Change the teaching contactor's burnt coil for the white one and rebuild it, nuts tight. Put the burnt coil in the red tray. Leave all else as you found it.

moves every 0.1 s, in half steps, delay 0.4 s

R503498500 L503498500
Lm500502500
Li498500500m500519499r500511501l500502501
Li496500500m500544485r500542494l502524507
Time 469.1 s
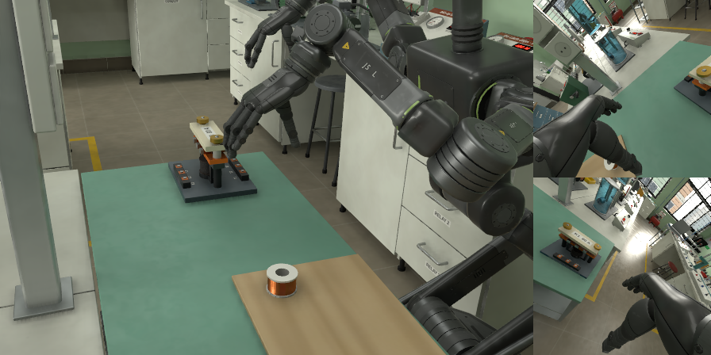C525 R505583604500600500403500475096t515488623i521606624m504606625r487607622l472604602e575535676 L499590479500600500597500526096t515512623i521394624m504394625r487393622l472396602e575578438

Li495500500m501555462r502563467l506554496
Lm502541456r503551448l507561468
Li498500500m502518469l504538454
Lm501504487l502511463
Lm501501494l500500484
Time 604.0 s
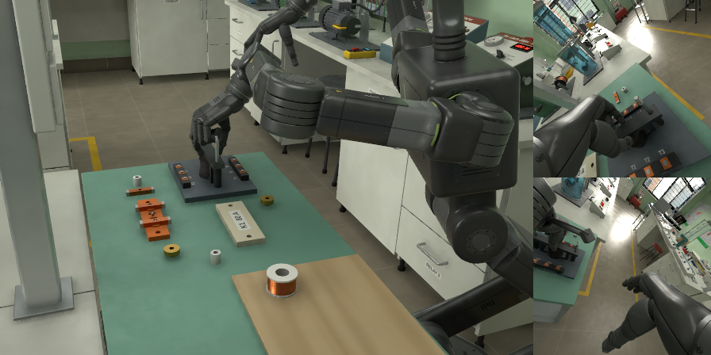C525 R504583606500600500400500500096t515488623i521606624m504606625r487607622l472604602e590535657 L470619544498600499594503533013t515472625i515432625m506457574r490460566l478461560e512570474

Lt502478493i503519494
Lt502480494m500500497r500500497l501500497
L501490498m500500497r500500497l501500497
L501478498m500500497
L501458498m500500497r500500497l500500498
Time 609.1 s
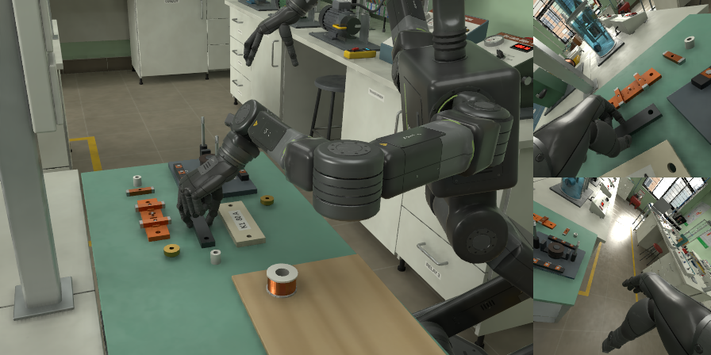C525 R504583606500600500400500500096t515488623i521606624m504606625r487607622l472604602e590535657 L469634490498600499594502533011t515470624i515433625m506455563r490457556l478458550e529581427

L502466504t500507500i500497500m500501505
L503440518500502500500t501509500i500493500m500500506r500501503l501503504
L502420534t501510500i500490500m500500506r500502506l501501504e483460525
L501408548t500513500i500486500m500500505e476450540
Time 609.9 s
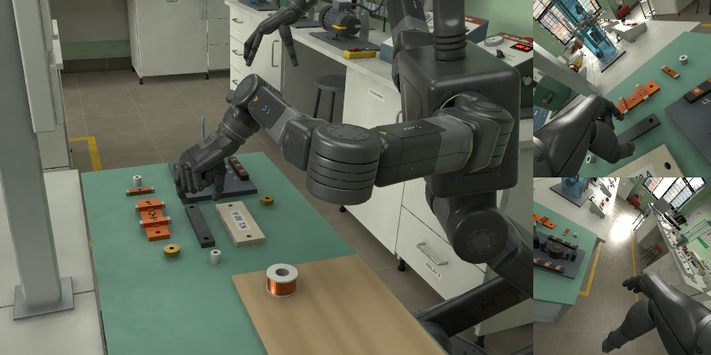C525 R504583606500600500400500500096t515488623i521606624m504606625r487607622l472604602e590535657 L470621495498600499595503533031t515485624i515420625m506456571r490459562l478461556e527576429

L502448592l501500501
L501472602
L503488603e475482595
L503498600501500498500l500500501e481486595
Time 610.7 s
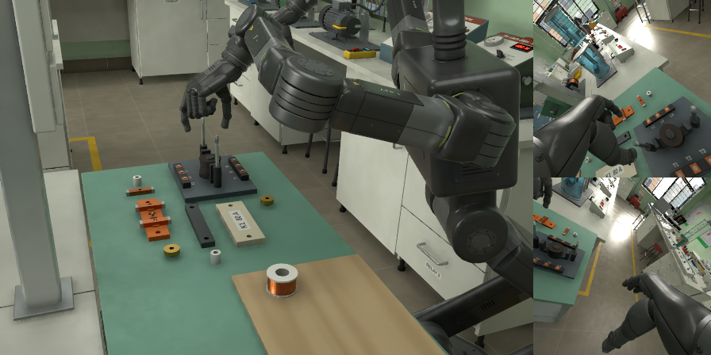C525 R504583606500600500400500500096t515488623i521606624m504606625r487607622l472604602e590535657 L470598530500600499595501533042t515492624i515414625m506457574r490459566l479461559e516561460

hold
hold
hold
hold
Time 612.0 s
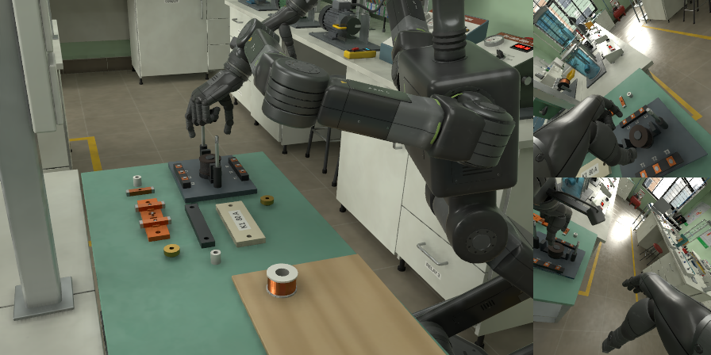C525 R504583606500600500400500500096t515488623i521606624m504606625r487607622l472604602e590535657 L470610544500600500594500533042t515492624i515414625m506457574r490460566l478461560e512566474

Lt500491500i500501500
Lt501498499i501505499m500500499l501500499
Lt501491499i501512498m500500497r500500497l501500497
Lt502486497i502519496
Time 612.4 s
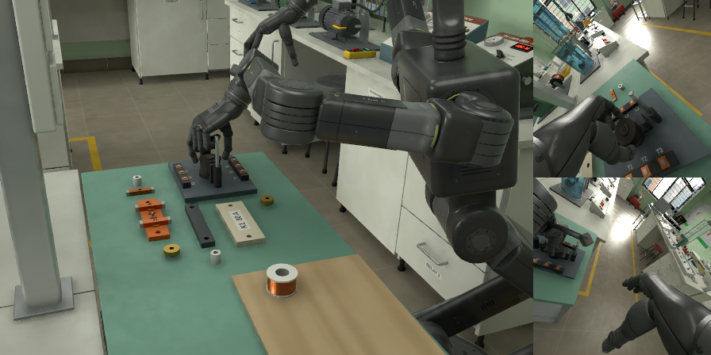C525 R504583606500600500400500500096t515488623i521606624m504606625r487607622l472604602e590535657 L470624543500600500595500533030t515484624i515422626m506457574r490460566l478461560e511573474

Lt501485498i502517497m500500497r500500497
L503498500t501483497i502519497m500500497r500500497l501500498
Lm500500497l501499498
Lm500500497r500500497l501499498
L501490498m500500497r500499497l500500498
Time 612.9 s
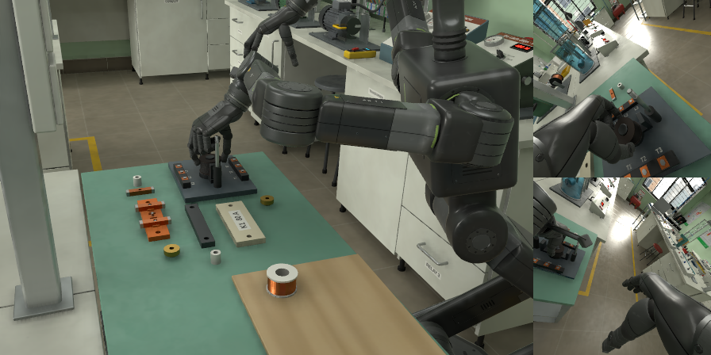C525 R504583606500600500400500500096t515488623i521606624m504606625r487607622l472604602e590535657 L470624543500600500595500533028t515484624i515424625m506457572r490460563l479461557e511573474

L501476498
L501456498m500500497r500499497l500500498
L504438498
L504426498
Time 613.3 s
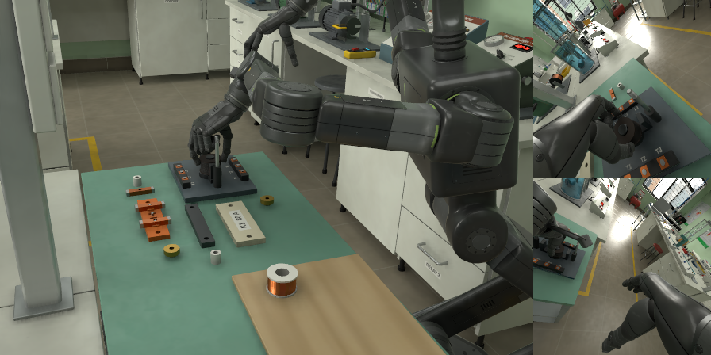C525 R504583606500600500400500500096t515488623i521606624m504606625r487607622l472604602e590535657 L470624543500600500594500533028t515483624i515424626m506457568r490460561l479460555e511573474

L503424500m500499498r500499499l500499499e508458507
L501426498e509460505
L500428497e509462508
L503434497t502482497m500499499r499499499l500499499e508468509
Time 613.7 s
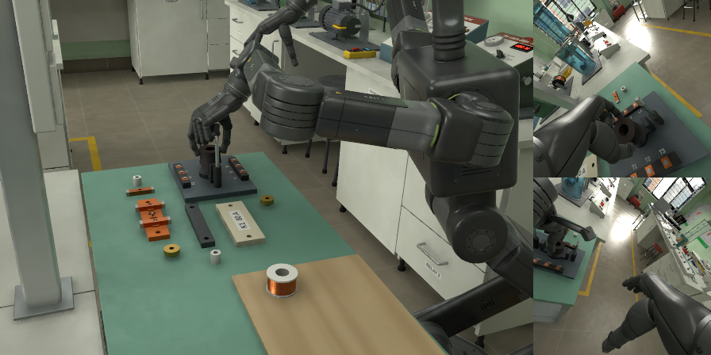C525 R504583606500600500400500500096t515488623i521606624m504606625r487607622l472604602e590535657 L470615543500600500594500533028t515483624i515424626m506456565r490459557l479460552e512568474

L503446497e508472507
L501466498
L501482498
hold
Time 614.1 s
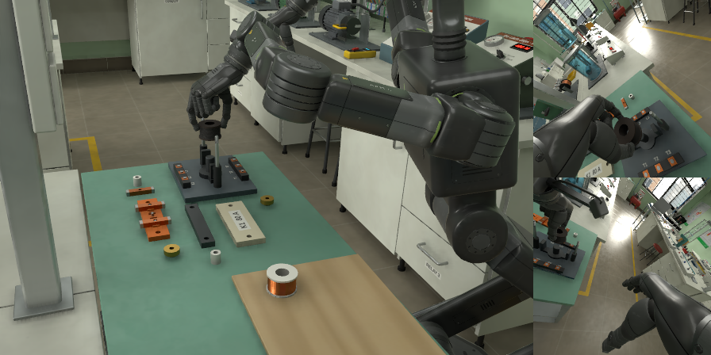C525 R504583606500600500400500500096t515488623i521606624m504606625r487607622l472604602e590535657 L470602544500600500595500533029t515483624i515424626m506455563r490458557l478459552e513562475

hold
hold
hold
hold
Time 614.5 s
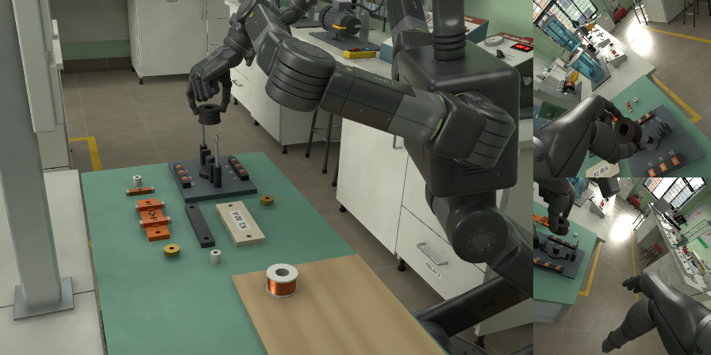C525 R504583606500600500400500500096t515488623i521606624m504606625r487607622l472604602e590535657 L470594544500600500595500533029t515484624i515424626m506455562r489457556l478458551e514558476

hold
L503498497
hold
hold
L503496497
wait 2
L504496483500498500500e505490485
L507496461500496500500e510476467
L512494431502492501500e511484441
L516496408503490500500e513496421
L518498394501488498500e519502408
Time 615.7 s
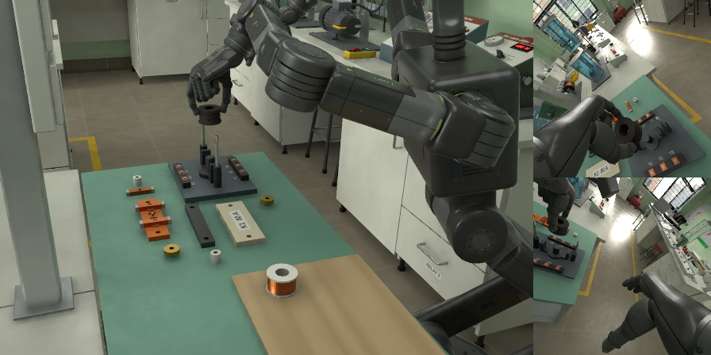C525 R504583606500600500400500500096t515488623i521606624m504606625r487607622l472604602e590535657 L470595543500600500594500533029t515484624i515424626m506455562r489457556l478458551e515557475

L519498390498488499500t500482497e531490410
L519498390498488499500e539484409
L521500391500488500500e543490411
L518504391500488500500
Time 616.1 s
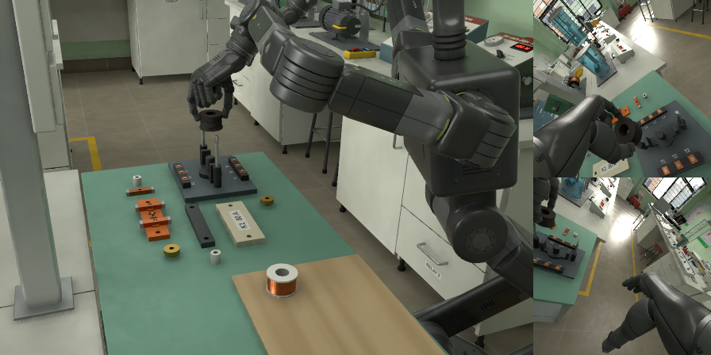C525 R504583606500600500400500500096t515488623i521606624m504606625r487607622l472604602e590535657 L472595531500600500593500537029t516484624i515424626m506455562r489457556l478458551e517555463

L518508391498490499500
L519510390498490499500
L518510391500488500500
L518508391500488500500e559522426
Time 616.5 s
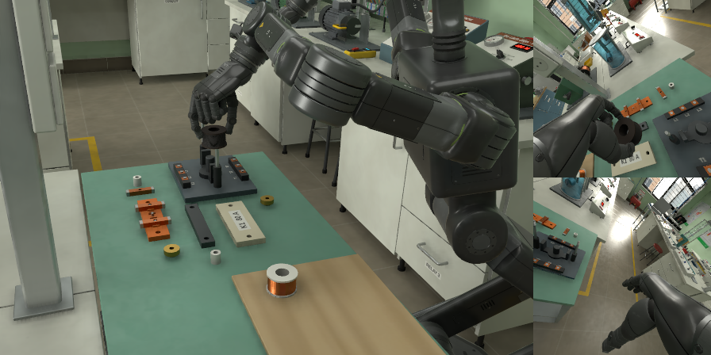C525 R504583606500600500400500500096t515488623i521606624m504606625r487607622l472604602e590535657 L476595508500600501589500545029t515484624i515424626m506455562r489457556l478458551e524553444

L519508390500488500500e566518430
L521508391500488500500
L519510392498488499500
L518510391498488499500
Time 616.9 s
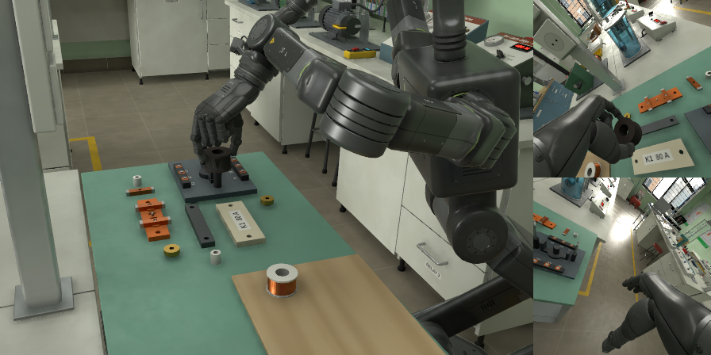C525 R504583606500600500400500500096t515488623i521606624m504606625r487607622l472604602e590535657 L479598485500600500585500552029t515484624i515424626m506455562r489457556l478458551e534558426

L518510391500488500500
L519508392500488500500
L518508394499488502500
L518508394499488502500
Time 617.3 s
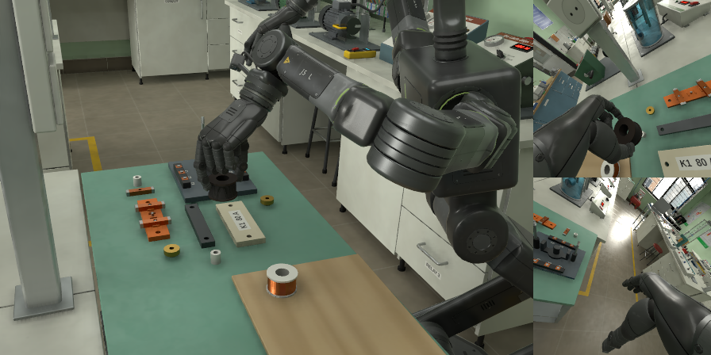C525 R504583606500600500400500500096t515488623i521606624m504606625r487607622l472604602e590535657 L483600462500600501580500559029t515484624i515424626m506455562r489457556l478458551e549564412

L519510392500488500500
L519510392500488500500
L521510391498488499500
L518508394497488500500
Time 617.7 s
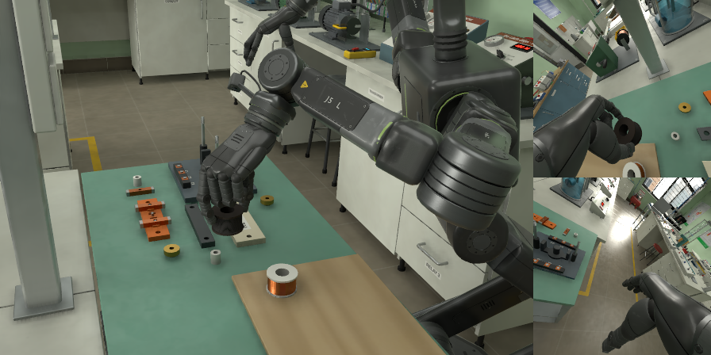C525 R504583606500600500400500500096t515488623i521606624m504606625r487607622l472604602e589535657 L486603439500600501575500566029t515484624i515424626m506455562r489457556l478458551e563571403

L518508394499488502500
L518508394499488502500
L518508391500488500500
L518508394500488500500
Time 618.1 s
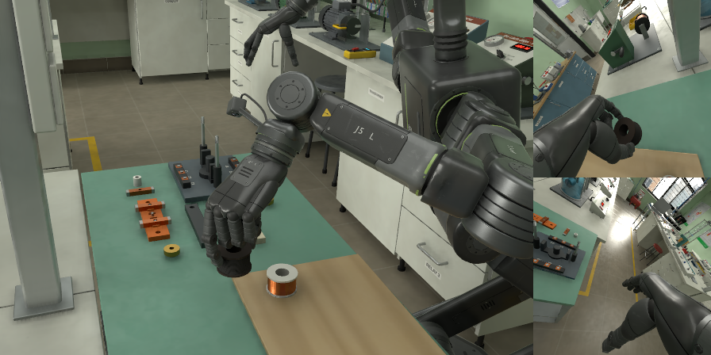C525 R504583606500600500400500500096t515488623i521606624m504606625r487607622l472604602e589535657 L490606416500600501569499572029t515484624i515424626m506455562r489457556l478458551e576577399

L518508394499488502500
L519510392499488502500
L518508394499488502500
L517508395497488500500
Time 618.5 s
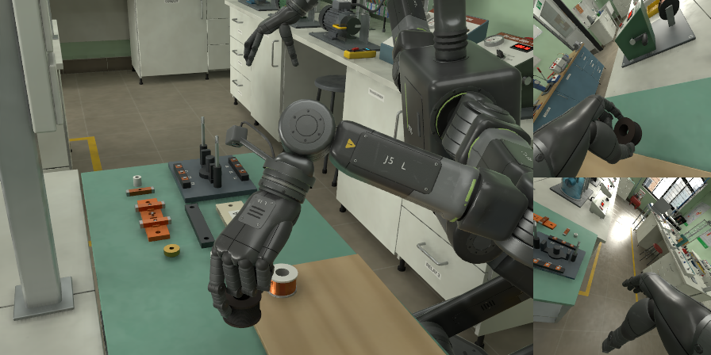C525 R504583606500600500400500500096t515488623i521606624m504606625r487607622l472604602e590535657 L494608390500600501562499579029t515484624i515424626m506455562r489457556l478458551e586581397

L517508395497488500500
L517508395499488502500
L517508395499488502500
L516506400499488502500
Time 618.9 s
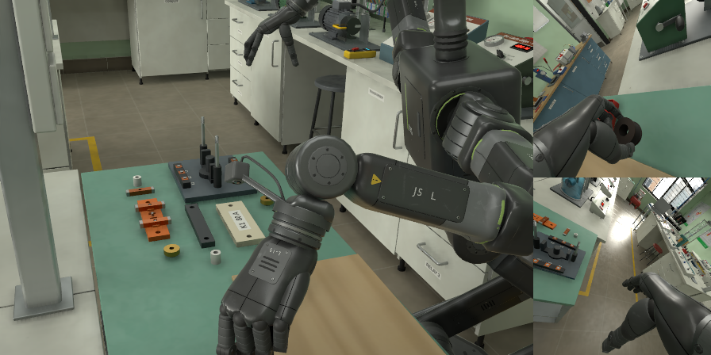C525 R504583606500600500400500500096t515488623i521606624m504606625r487607622l472604602e590535657 L498611370500600501555499583029t515484624i515424626m506455562r489457556l478458551e588582397

L513506406499490502500
Re498500499 L509504428497492500500e464484505
L505500454497494500500
L503492479
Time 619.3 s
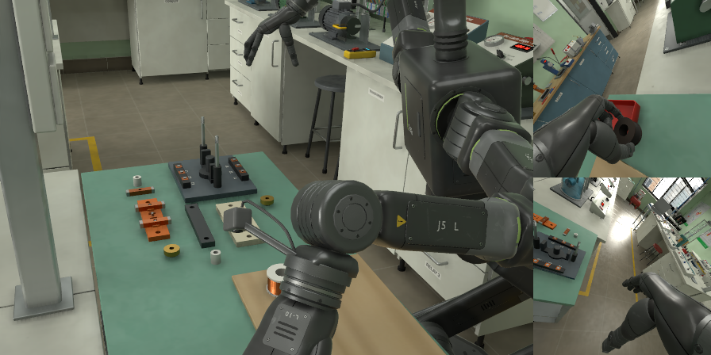C525 R504583606500600500400500500096t515488623i521606624m504606625r487607622l472604602e590535657 L502614347500600501548499588029t515484624i515424626m506455562r489457556l478458551e585581397

hold
hold
L500496503
hold
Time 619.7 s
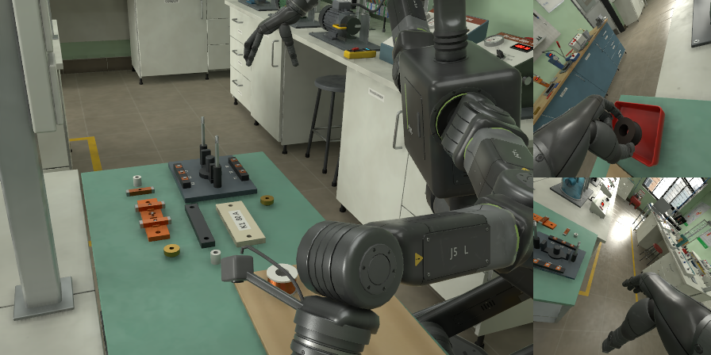C525 R504583606500600500400500500096t515488623i521606624m504606625r487607622l472604602e590535657 L504616331500600501543499591029t515484624i515424626m506455562r489457556l478458551e578579398

hold
hold
hold
hold
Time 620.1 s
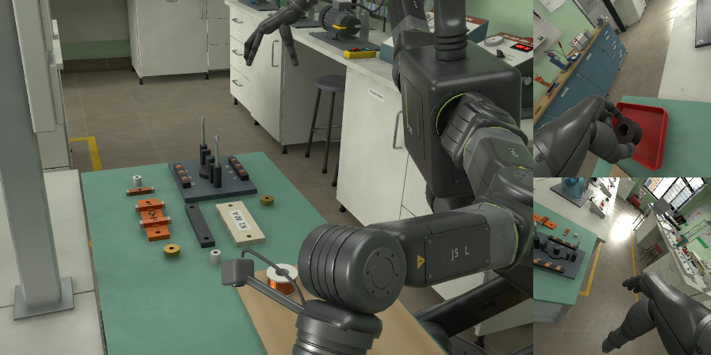C525 R504583606500600500400500500096t515488623i521606624m504606625r487607622l472604602e590535657 L504616330500600500542500591029t515484624i515424626m506455562r489457556l478458551e578578398

L500494506
L499494507
hold
Lt502482497
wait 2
L501506490
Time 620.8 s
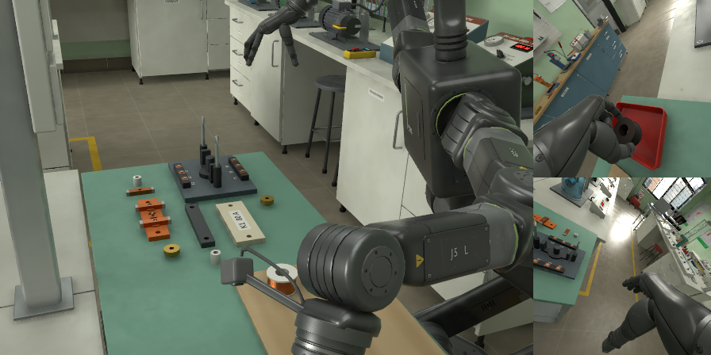C525 R504583606500600500400500500096t515488623i521606624m504606625r487607622l472604602e590535657 L504615330500600500542500591029t515484624i515424626m506455562r489457556l478458551e578579398

L501520480
L501544480
L502560486
L501550493
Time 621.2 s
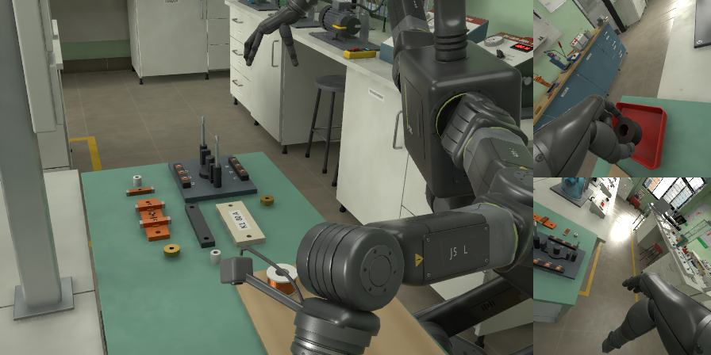C525 R504583606500600500400500500096t515488623i521606624m504606625r487607622l472604602e590535657 L504616330500600500542500591029t515484624i515424626m506455562r489457556l478458551e577578398

L501528498500500500500
L500508503
hold
hold
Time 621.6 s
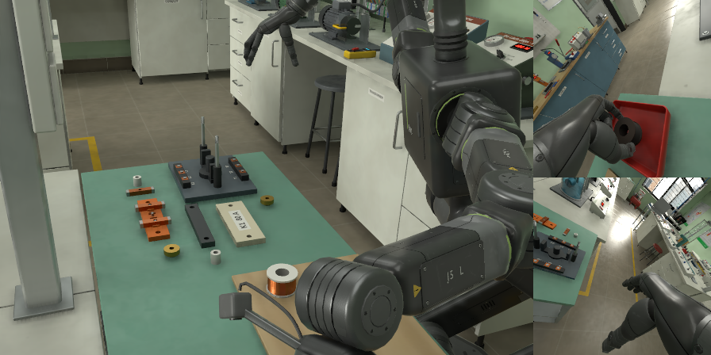C525 R504583606500600500400500500096t515488623i521606624m504606625r487607622l472604602e590535657 L504625326500600500542500591029t515484624i515424626m506455562r489457556l478458551e575580399

hold
L502498501t501486498i501513498
Lt500495500i500505500
Lt500501500i500499500
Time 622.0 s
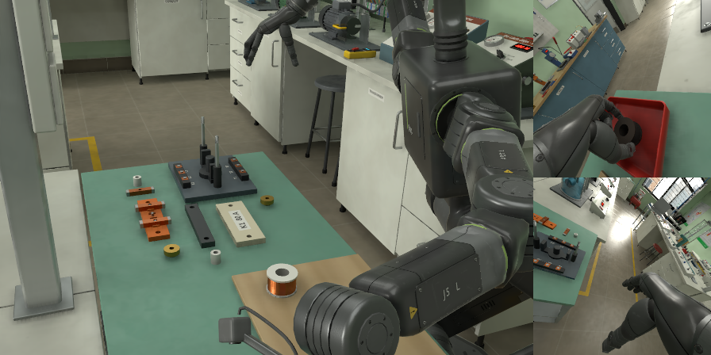C525 R504583606500600500400500500096t515488623i521606624m504606625r487607622l472604602e590535657 L504629326500600500542500591029t515484624i515424626m506455562r489457556l478458551e575581399

Lt500501500i500499500
L502498501t500502500i500498500
L502496501t500502500i500498500
L502482501t500505500i500494500m500501502r500501501l500501501
L500466506t500507500i500492500m500501505r500501502l500500503
L502450528500504500500t500505500i500494500m500501506r500502506l500501504
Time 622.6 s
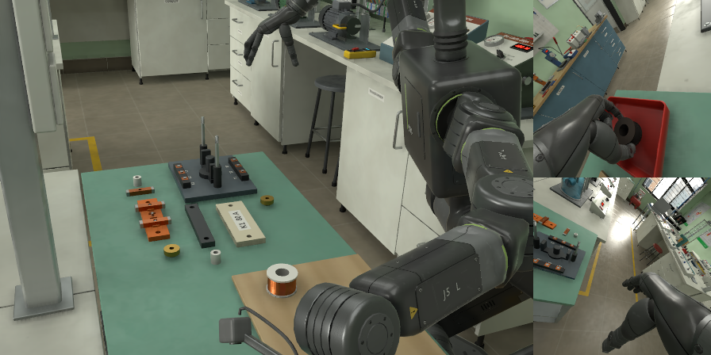C525 R504583606500600500400500500096t515488623i521606624m504606625r487607622l472604602e590535657 L504629326500600500542500591032t515486625i515422626m506455562r489457556l478458551e575581399

L502446555500510500500m500500506r500501504l501502506
L506460582500516500500m500500506r501502504
L508482600500520500500m500500505r501502503l501500502
L508496610500524500500r500501503l501500502
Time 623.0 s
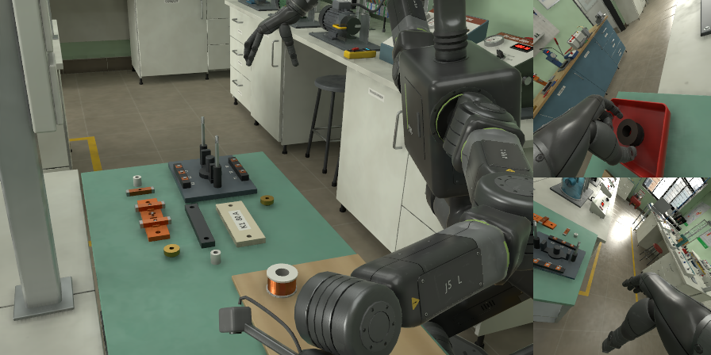C525 R504583606500600500400500500096t515488623i521606624m504606625r487607622l472604602e589535657 L504624328500600500543500590042t515492625i515414626m506456567r490459559l478459554e577580399

L505498610501524498500m500500502r500500502
L505498613503524500500
L506498612503522500500r500499501l500501501e540516500
L506500612503522500500r500499501e533516502
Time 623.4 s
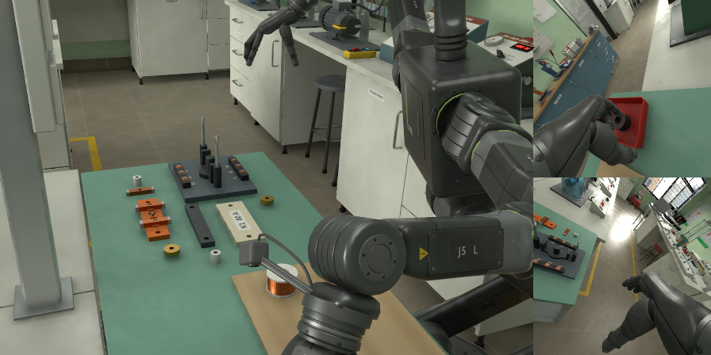C525 R504583606500600500400500500096t515488623i521606624m504606625r487607622l472604602e589535657 L505618344499600499553501585043t515493625i515414626m506456573r490461563l478460558e588582397

L505500610501522498500r500499501e526512501
L505498613501524498500e520508501
L505498610503524500500e516506500
L505500610503524500500e508504499
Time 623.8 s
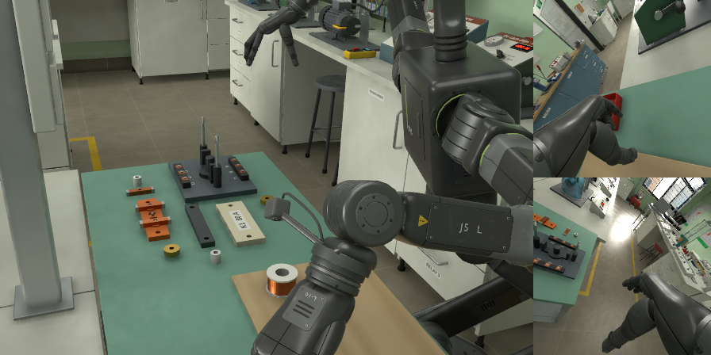C525 R504583606500600500400500500096t515488623i521606624m504606625r487607622l472604602e589536657 L506618367499600499566501575043t515493625i515414626m506456574r490460565l479461559e599585397

L505498610501522498500e501500498
L505498610501522498500e494498500
L505498610501522498500e489496498
L505498610501522498500e483496498
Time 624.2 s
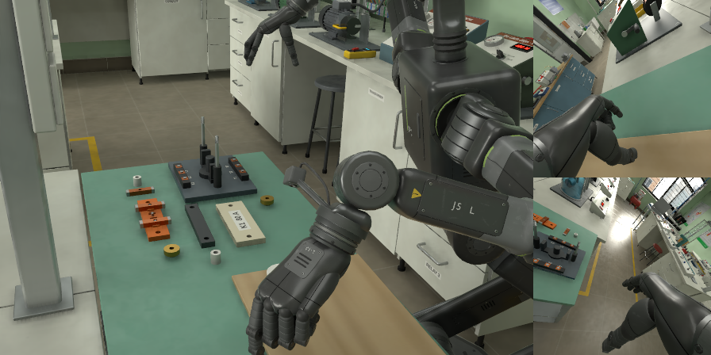C525 R504583606500600500400500500096t515488623i521606624m504606625r487607622l472604602e589536657 L507618390499600500578501563043t515493625i515414626m506456574r490460566l479461560e603587398

L505498610501522498500
L505500607501522498500
L504498599502522501500
L504498575502516501500
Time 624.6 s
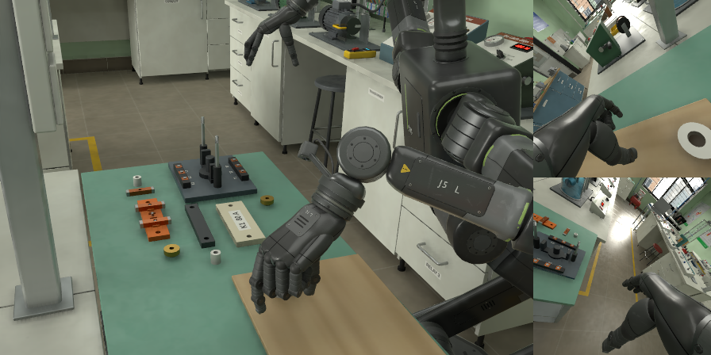C525 R504583606500600500400500500096t515488623i521606624m504606625r487607622l472604602e589535657 L508618412500600499587501550043t515493625i515414626m506456574r490460566l479461560e603587398

L502498549501510498500
L500498524
hold
L502500501
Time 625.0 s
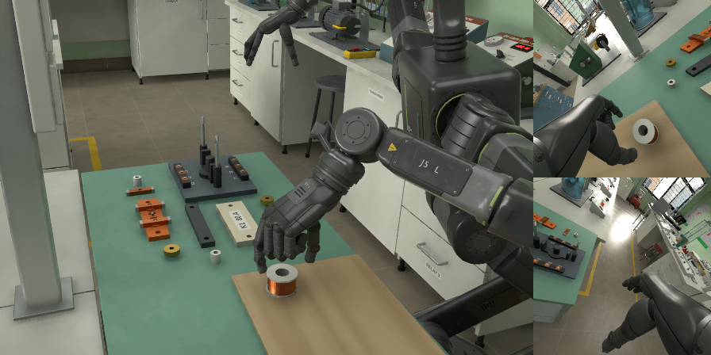C525 R504583606500600500400500500096t515488623i521606624m504606625r487607622l472604602e589536657 L509618434499600500593501536043t515493625i515414626m506456574r490460566l479461560e597585397

hold
hold
L500498500
hold
hold
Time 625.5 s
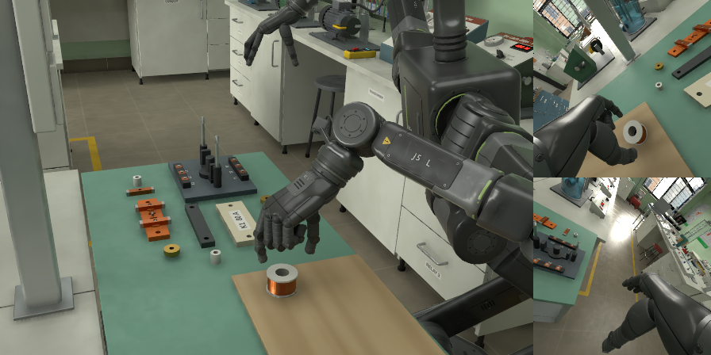C525 R504583606500600500400500500096t515488623i521606624m504606625r487607622l472604602e589536657 L509618438500600500594500533043t515493625i515414626m506456574r490460566l479461560e593584397

hold
hold
L498500499
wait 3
L496508499
L491518498
L493534499
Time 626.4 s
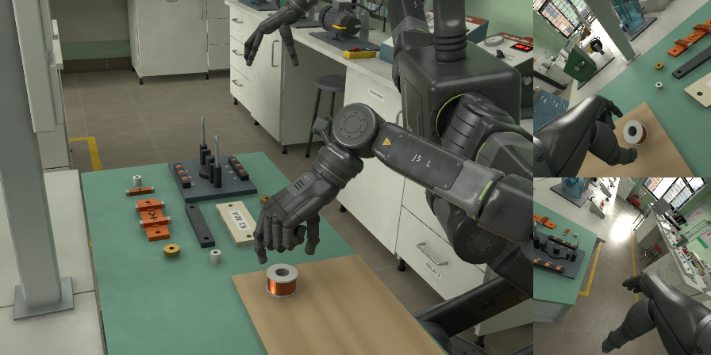C525 R504583606500600500400500500096t515488623i521606624m504606625r487607622l472604602e589536657 L509618438500600500594500533043t515493625i515414626m506456574r490460566l479461560e593584397

L496544502t500498500
L499538502t500493500i500506500
L500524500t500489500i500509500
Lt500490500i500510500
Lt500491500i500511500
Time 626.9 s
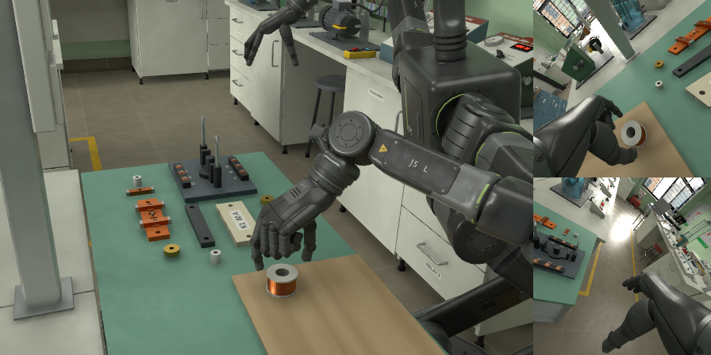C525 R504583606500600500400500500096t515488623i521606624m504606625r487607622l472604602e589536657 L508622438500600500594500533043t515493625i515414626m506456574r490460566l479461560e593584397

Lt500500499i501503499
Lt500493499i501509498m500500497r500500498l500499498
Lt501486497i502515496r500500497l501500497
Lt501484497i501515497m500500497l501499497
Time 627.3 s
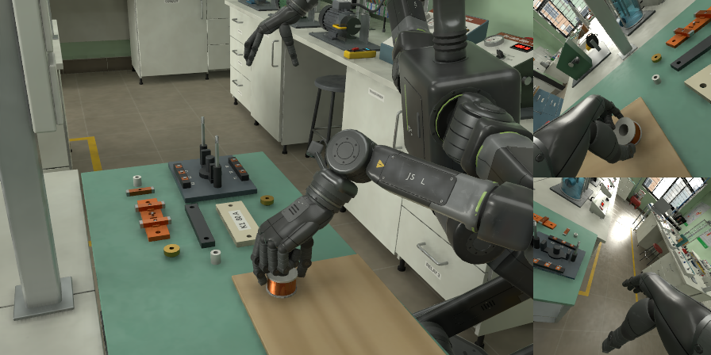C525 R504583606500600500400500500096t515488623i521606624m504606625r487607622l472604602e589536657 L508628438500600500594500533030t515484625i515422626m506456574r490460566l479461560e594584397

Lt501481497i501517497m500500497r500500497l501499497
Lm500500497r500500497
Li502517497m500500497l500500498
L500490503m500500497r500500497l500500498
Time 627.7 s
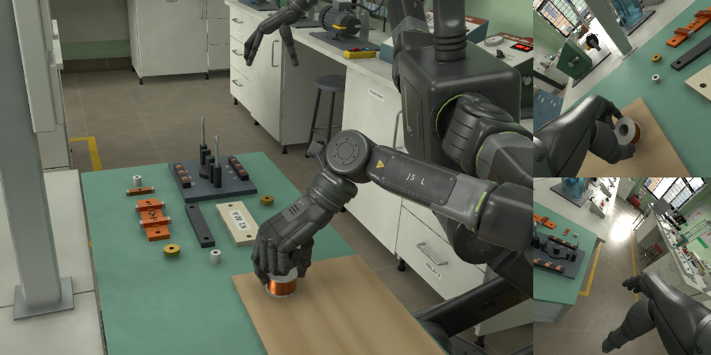C525 R504583606500600500400500500096t515488623i521606624m504606625r487607622l472604602e589536657 L508628438500600500594500533029t515484624i515424625m506456572r490460564l479461558e594584397

L498474506
L490460526m500500497r500499497l500499498
L480454557
L471452586m500500497r499499498l500499498e399466510
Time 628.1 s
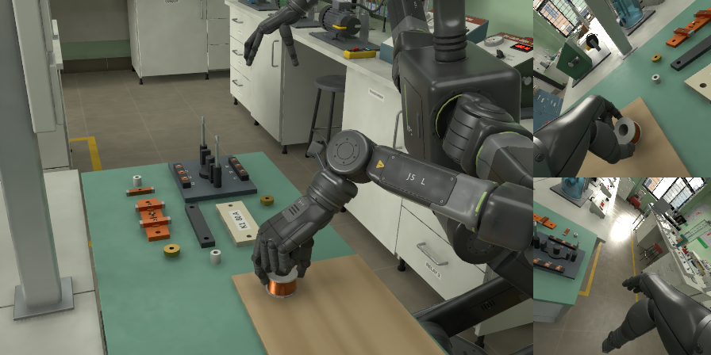C525 R504583606500600500400500500096t515488623i521606624m504606625r487607622l472604602e589536657 L508628438500600500594500533028t515483624i514424625m506456568r491460560l479460555e594584397

Re501494498 L466454597e384452521
L465456602e379446533
L464460599m500499499r500498499e384450542
L464458599e389450552
